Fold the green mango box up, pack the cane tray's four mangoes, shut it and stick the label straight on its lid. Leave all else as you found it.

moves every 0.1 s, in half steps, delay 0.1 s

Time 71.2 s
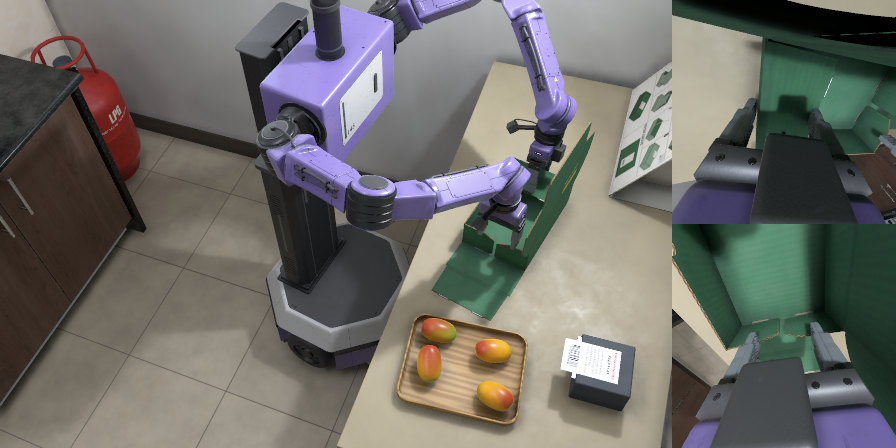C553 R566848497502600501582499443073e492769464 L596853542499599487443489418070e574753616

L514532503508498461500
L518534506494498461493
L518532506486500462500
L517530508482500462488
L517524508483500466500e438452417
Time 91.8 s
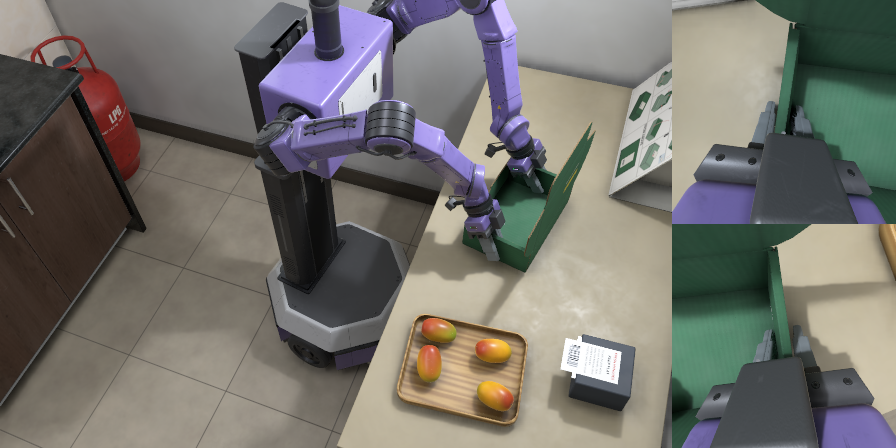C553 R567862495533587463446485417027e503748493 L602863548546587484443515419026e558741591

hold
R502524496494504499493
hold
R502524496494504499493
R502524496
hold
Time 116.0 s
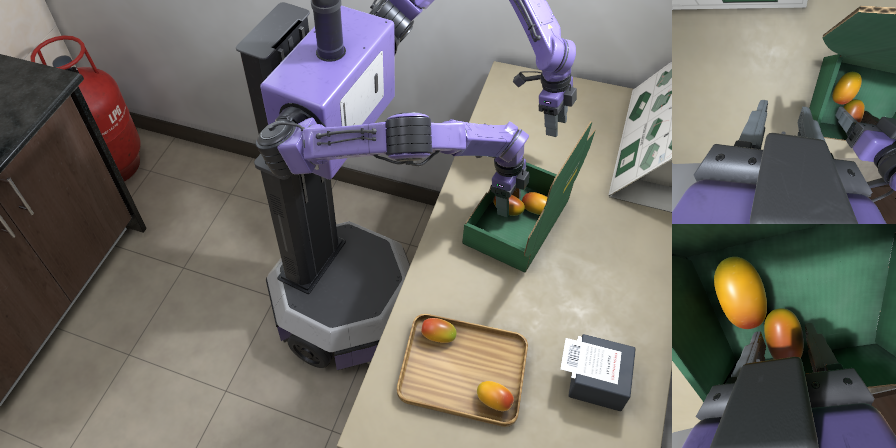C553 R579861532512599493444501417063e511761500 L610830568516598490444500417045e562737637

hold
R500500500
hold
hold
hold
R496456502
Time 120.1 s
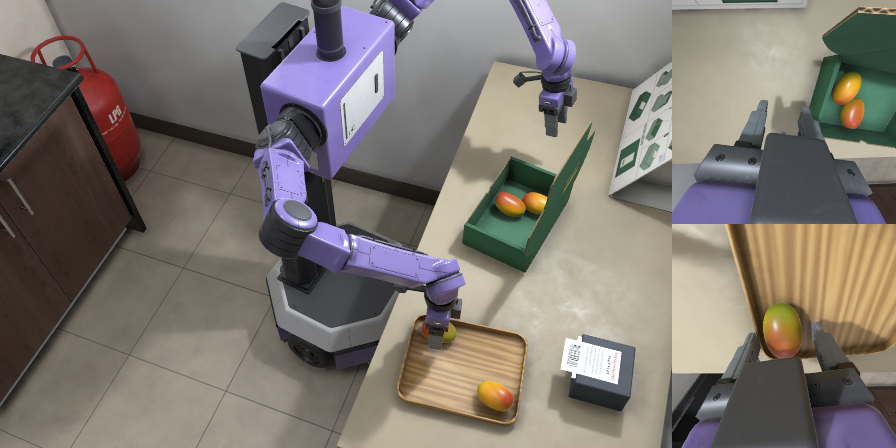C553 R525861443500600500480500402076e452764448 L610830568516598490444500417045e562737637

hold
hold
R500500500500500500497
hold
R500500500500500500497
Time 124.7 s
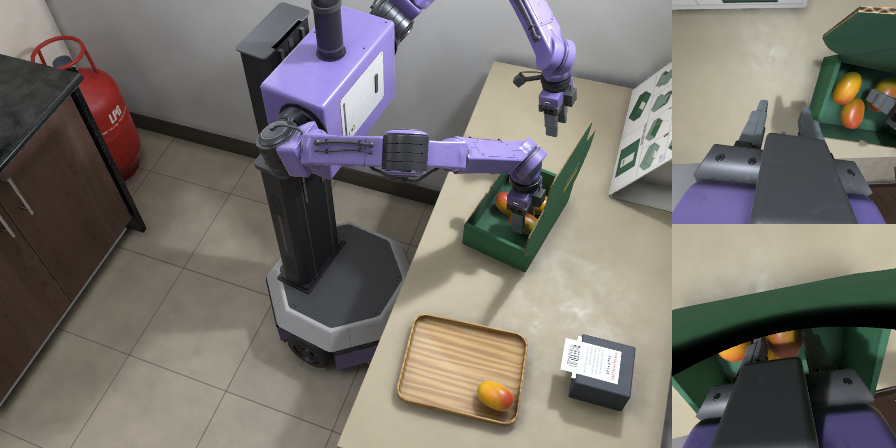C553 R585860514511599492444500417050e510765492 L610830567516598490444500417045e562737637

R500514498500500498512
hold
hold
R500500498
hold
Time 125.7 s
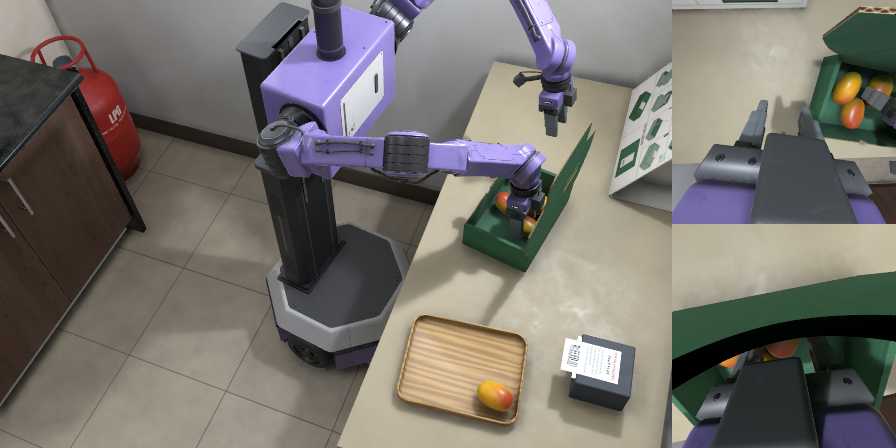C553 R585855514512599492444500417062e509762491 L610830567516598490444500417045e562737637

R475382489
R451414463502500502500
R430448437502500504503
R412476415504500504500e425458422
R403490406504500504500e416468415
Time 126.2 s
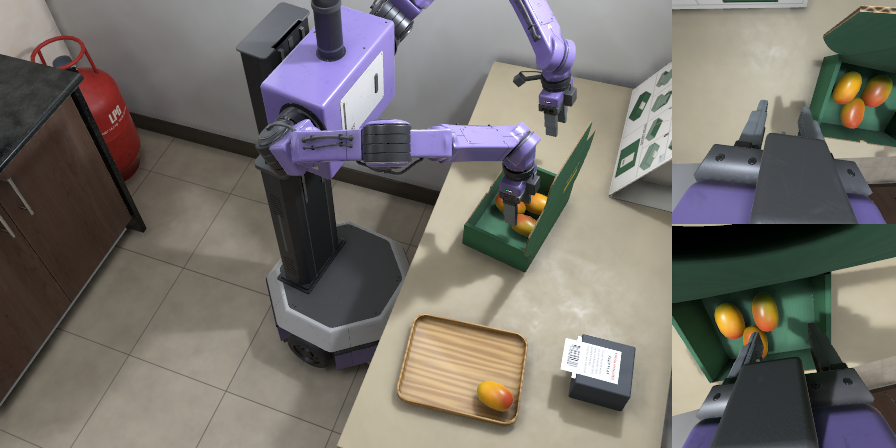C553 R575838506511599493444500417065e497748482 L610830568516598489444500417045e562737637

R397496401e410476417
R396498399501500506500e405482422
R397498401e401490428
R402498400501500506504
R418498393
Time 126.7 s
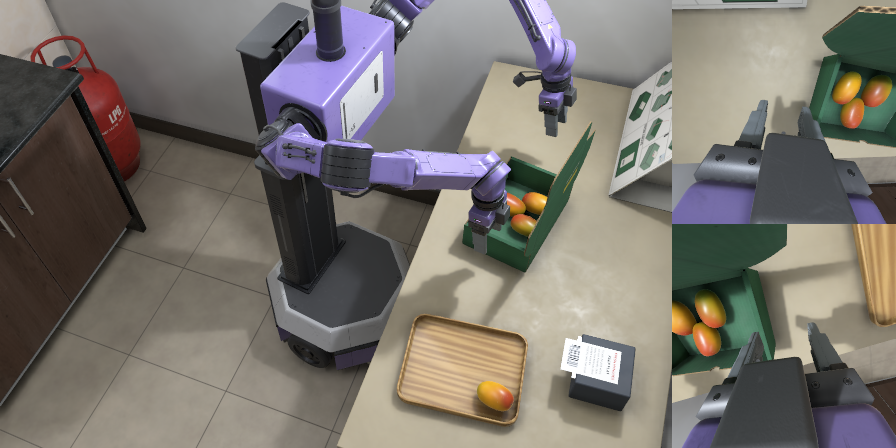C553 R552837483509599495445500417065e477745465 L610830568516598490444500417045e562737637

R439498387502500504505e421516450
R470500376500500502500e446526458
R495502369498500502500e469534467
R514504363e490536475
R522504361496500500500e502538480
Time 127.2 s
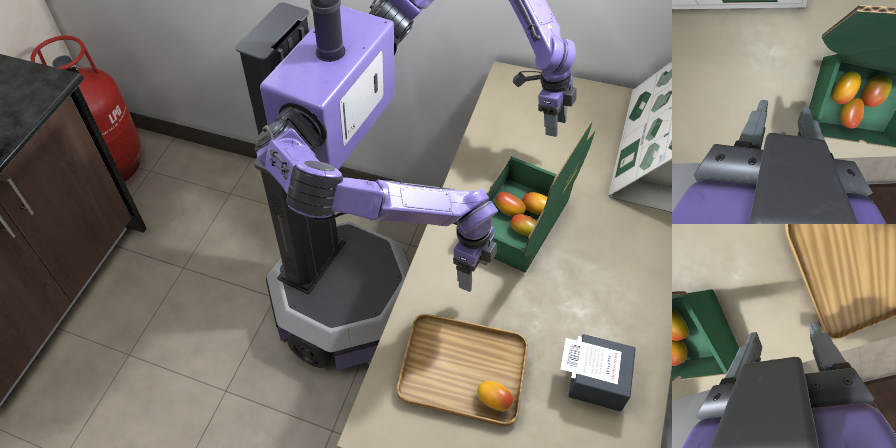C553 R547837459508600495445500417070e466750456 L610830568516598490444500417045e562737637

R526502360e512540485
R526502360494500497504e521542488
R526502360e529544493
R526502360494498497500e539546496
R524506362e544552500
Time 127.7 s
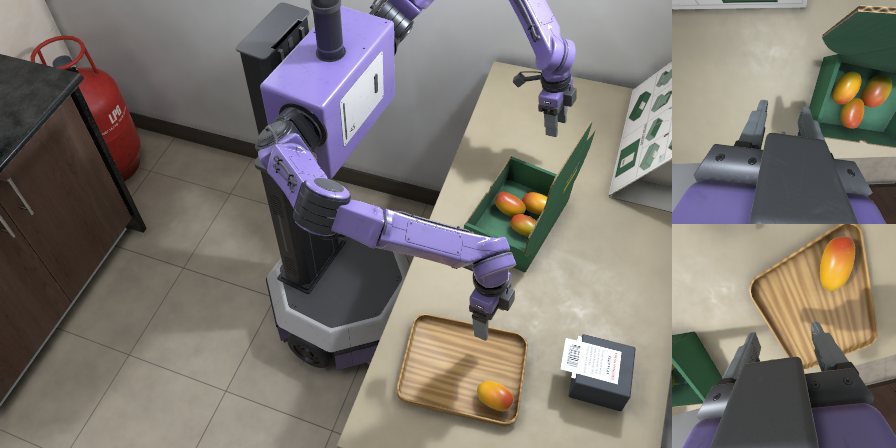C553 R553838426509599492445498416074e470759454 L610830568516598490444500417045e562737637

R517514367494500497500e546560501
R498538383
R478560401496500500503
R474552435
R485530466
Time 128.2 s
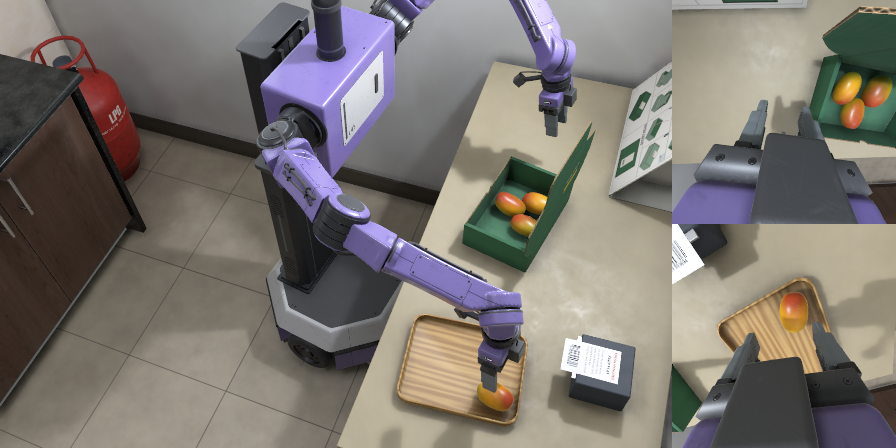C553 R552846406509599491445497416077e477771454 L610830567516598490444500417045e562737637

hold
hold
hold
hold
hold
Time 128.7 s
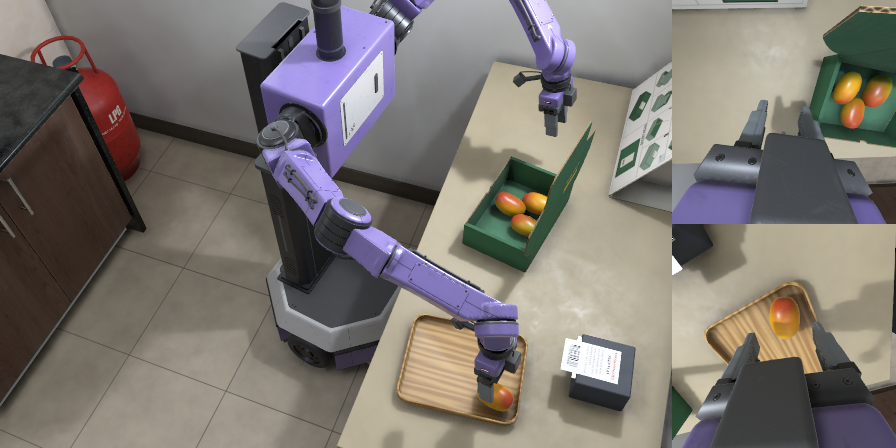C553 R551847405509599490445497416077e477772454 L610830568516598490444500417045e562737637

hold
R500500500
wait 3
R502528496498506496500
R505556492495512491500
R505574490493516489500
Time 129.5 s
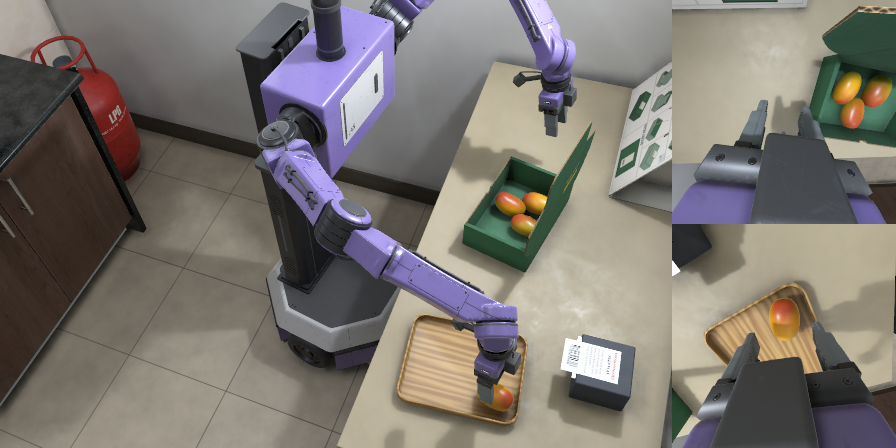C553 R552852404511599488442497419077e478774453 L610830568516598490444500417045e562737637

R503570490493514489500
R503550494497510494500
R500530498
hold
hold
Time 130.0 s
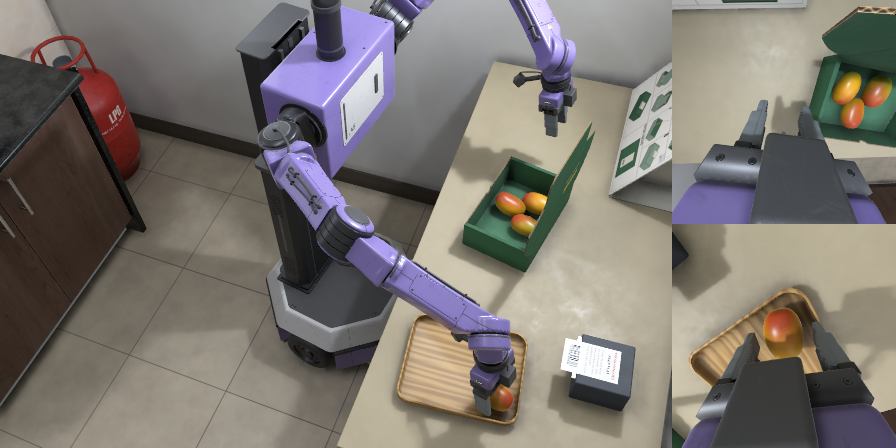C553 R552861403514598486437497422077e478777453 L610830568516598490444500417045e562737637

hold
hold
R500500500500500500497
hold
R500500500500500500497
hold
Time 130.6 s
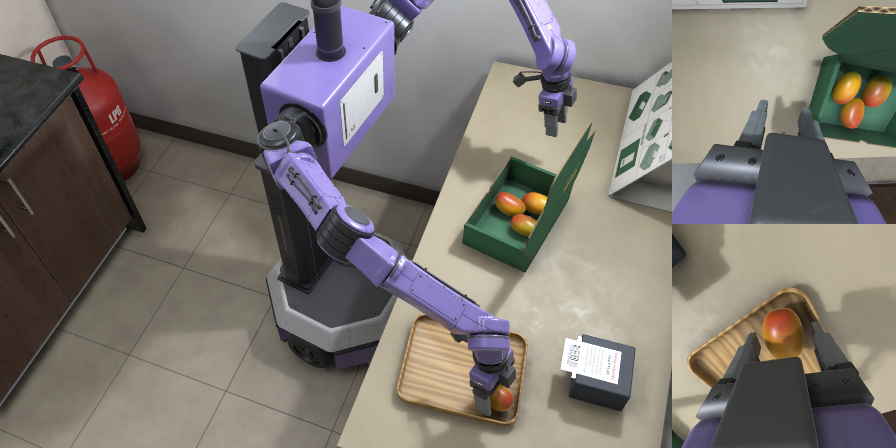C553 R552861403514598486437497422071e478777453 L610830568516598490444500417045e562737637

R500500500500500500497
hold
R500500500500500500497
hold
R500500500500500500497
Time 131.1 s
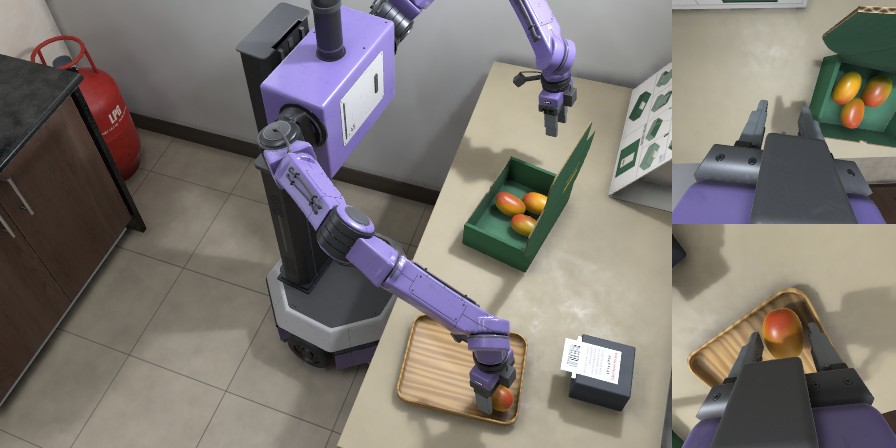C553 R552861403514598486437497422062e478778453 L610830568516598490444500417045e562737637

hold
R500500500500500500497
hold
R500498500500500500497
hold
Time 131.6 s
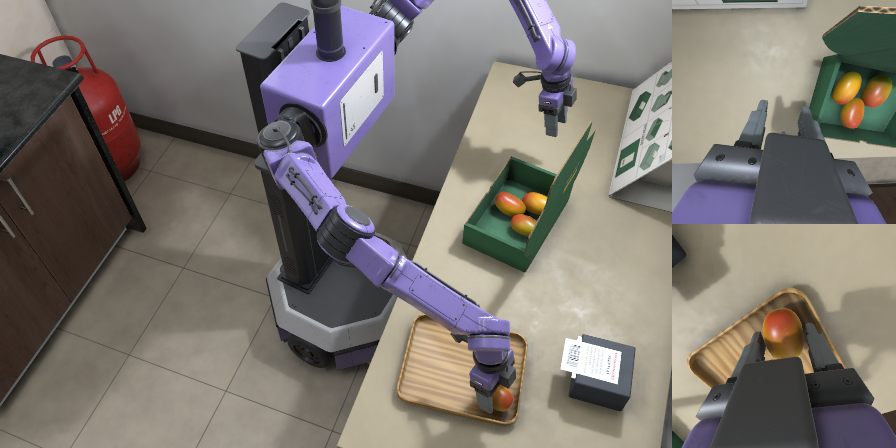C553 R552861403514598486437498422056e479778453 L610830568516598490444500417045e562737637

R500498500498500500497
hold
R500500500500500500497
hold
hold
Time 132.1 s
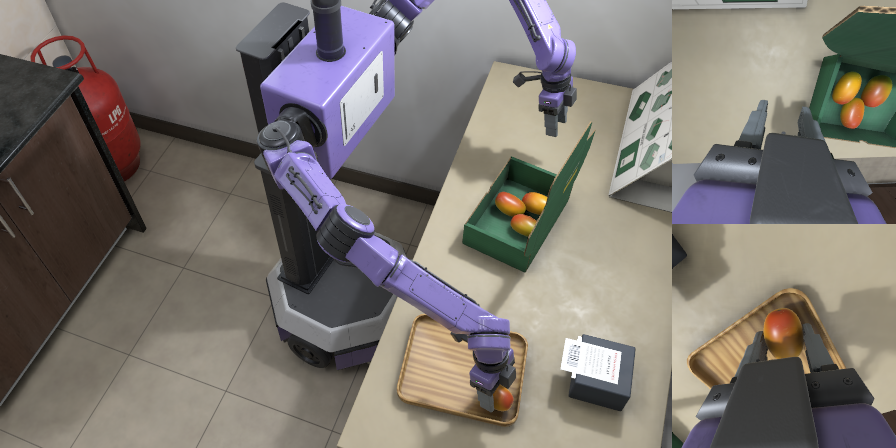C553 R552861403514598485437497422052e478777453 L610830568516598490444500417045e562737637

R500500500500500500497
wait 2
R500456502502500502500
R499416508504500502500
R495400534506500505500e470440495
R489416565506498505500e459438492
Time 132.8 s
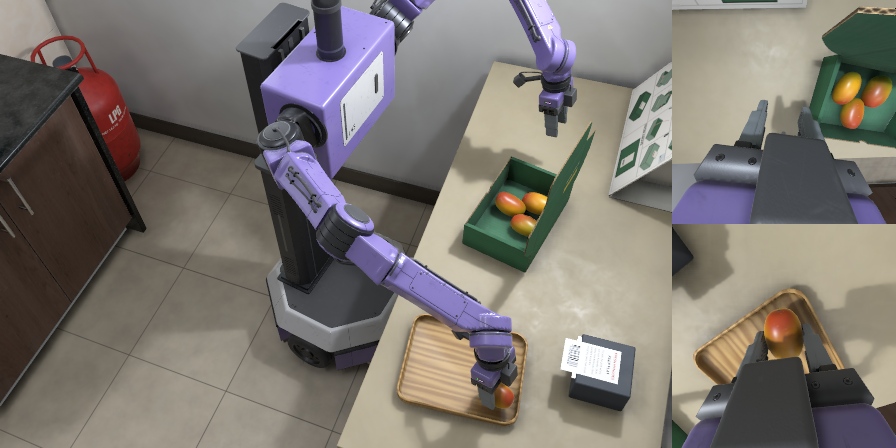C553 R552853403513598486437498422050e476772453 L610830567516598490444500417045e562737637

R488444599506496505500
R486464619504496504500
R485478633506496505500
R482482639506494505500
R480482641e471454507
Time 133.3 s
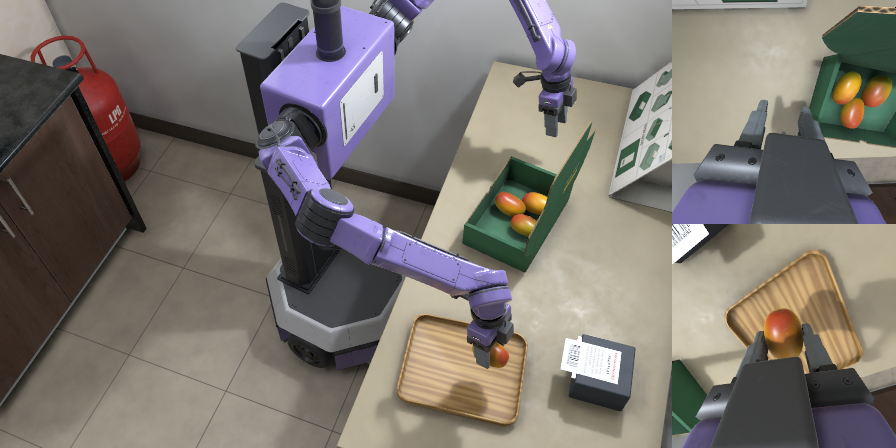C553 R550843425511599490439498421051e468759453 L610830567516598490444500417045e562737637

R480482641506494505500e479458510
R480482641e486460515
R482484641506494505500e496460520
R484484641e504460522
R488484641506496505500e514462525
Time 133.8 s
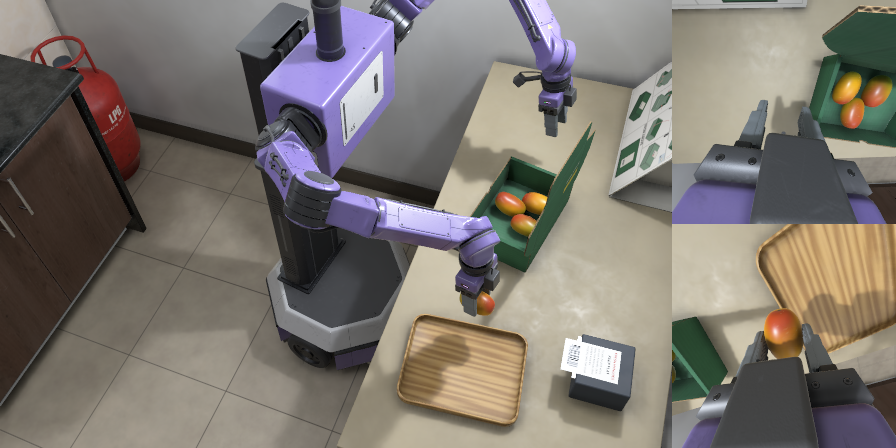C553 R546839457509599493443499418051e465750456 L610830567516598490444500417045e562737637

R498486639504496502500e529464531
R513490634e544468539
R533496630e564474547
R550500626500498498500e577480556
R560504625498498496500e584488563
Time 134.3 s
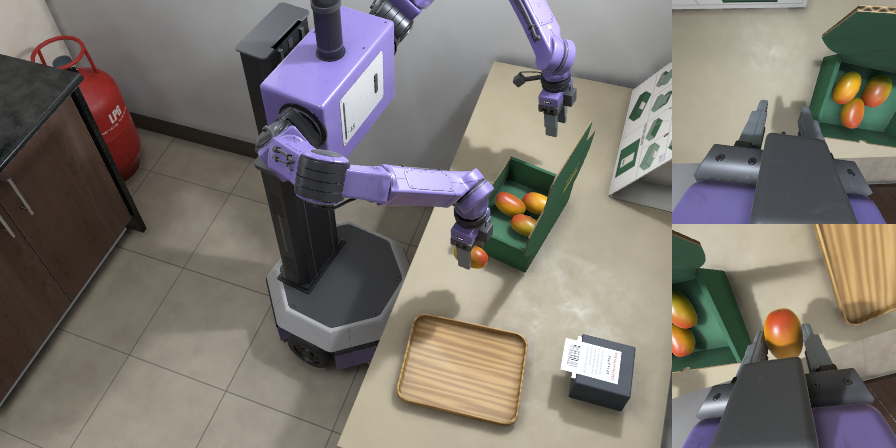C553 R550837485508600494444500417051e475743465 L610830567516598490444500417045e562737636

R564504623e586494569
R564506623498500496500e583500573
R563510617498500496500
R553538592
R540568560500500496500
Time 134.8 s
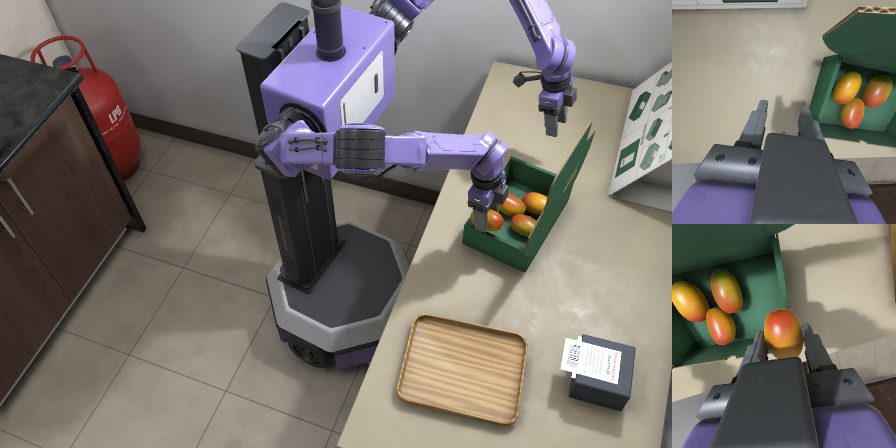C553 R562839508510599492444499417051e493743480 L610830568516598490444500417045e562737637

R525600529e556554526
R515612508e549562513
R508596497e536554506
R504564496e522536504
R502532496e510518501
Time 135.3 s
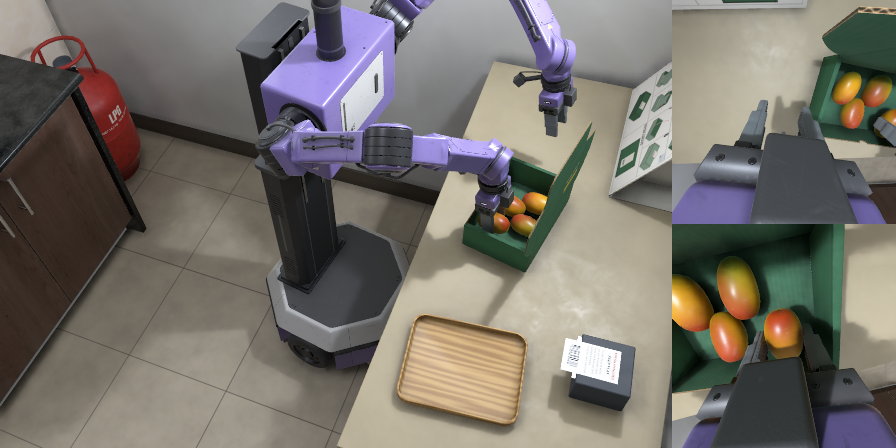C553 R567858513511599493444500417051e502754484 L610830567516598490444500417045e562737637

R500512498498500498511e504508500
Re500502500
R498500500500500500500
hold
R500500500
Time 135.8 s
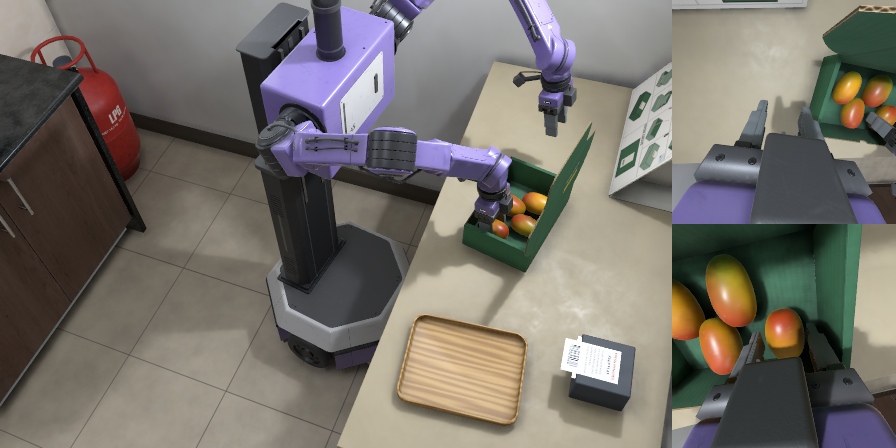C553 R567861513512599492444500417062e503755484 L610830568516598490444500417045e562737637

hold
hold
R496454502 L505492492502516500500
R494408503 L510482485502532500500
R492374503500496500500e453434487 L514476479504544500500
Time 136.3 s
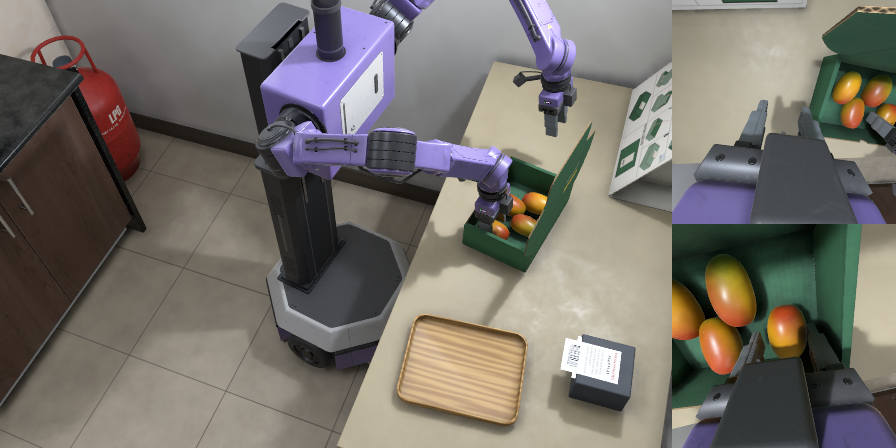C553 R566858513511599493444500417062e500751484 L610830567515598489440501420045e563738637

R490374499500492502500e451442483 L514472477504546500500
R489394489498480502500e454460475 L514472477504548500500
R490416475498468504500e459478468 L517474476504548500500
R491434465497458506500 L517476476504548500500
R492440461497454506497 L517474476506548501500
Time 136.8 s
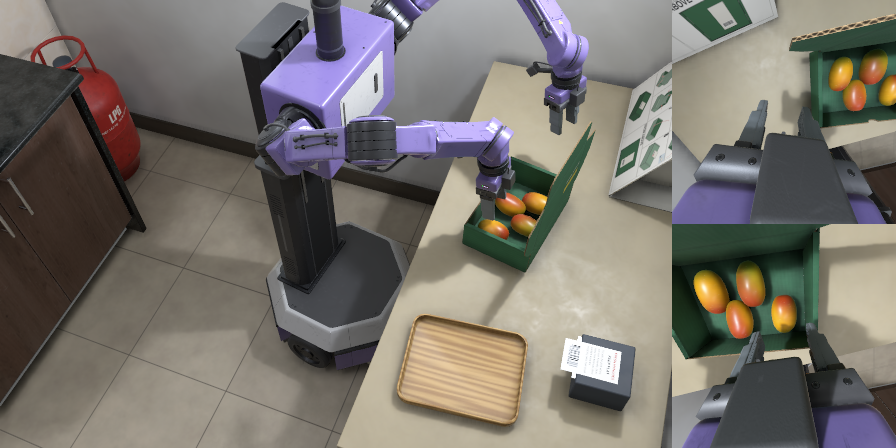C553 R564834511511599493458499409062e491743479 L614823562510599488415502448045e566742636

R492442459497454506500 L514474477506548501500
R490444459495454506500 L514474477504548500500
R492444461495452506500 L514474479504548500500
R492446461495452506497e471506469 L514474479504548500500
R492444461497452506500e473508469 L514474477504548500500
